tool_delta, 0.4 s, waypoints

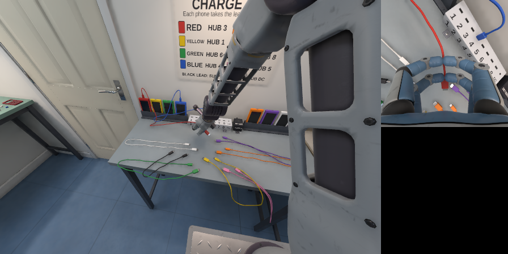R 63 482 521, -11 88 47, 73 -25 64, 0, tips 18 -9 131, 18 4 131, -18 8 130, -18 -8 130. Base. Head 9 42. Camera 1415, 0 67 74, 100 0 0

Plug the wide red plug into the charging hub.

R553550494471537533501t500503498i500494496m500496498r500505497 B500500500 E500500
